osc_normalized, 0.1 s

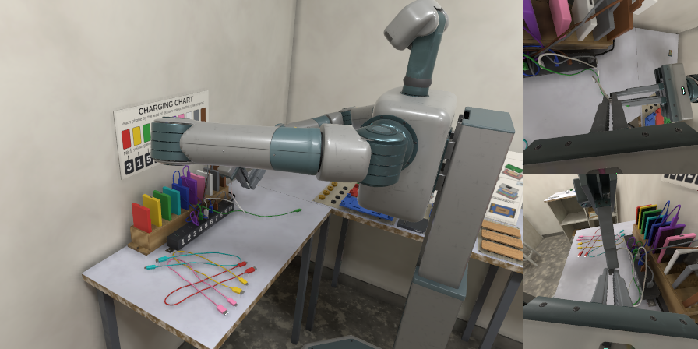R 555 -68 149, 0 82 -57, 95 -17 -25, 12. L 563 -44 165, 0 -57 -82, 1 -82 57, 7. Base. Camera -51 961 733, 44 -80 -41, -86 -50 6

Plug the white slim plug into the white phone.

[0.000, 0.000, 0.000, 0.000, 0.000, 0.000, 0.54, 0.000, 0.000, 0.000, 0.000, 0.000, 0.000, 1.00, 0.000, 0.000, 0.000]
